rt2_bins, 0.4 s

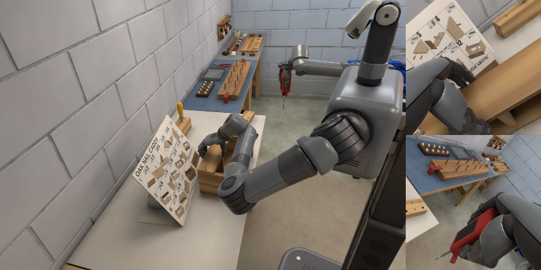R 418 -479 283, 2 -5 -100, 60 -80 5, 35, tips 17 20 124, 26 71 125, 6 72 125, -14 65 121. L 558 37 140, 3 -8 -100, -98 -20 -1, 69, tips 16 -4 124, 27 -89 125, 6 -90 124, -16 -90 121. Base. Camera 53 839 892, 47 -68 -57, -85 -52 -8

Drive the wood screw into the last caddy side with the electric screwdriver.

0 157 189 143 128 128 160 201 128 128 128 128 128 128 128 128 128 128 128 128 128 128 128 128 128 128 111 128 128 128 128 128 128 128 128 128 129 129 128 128 128 128
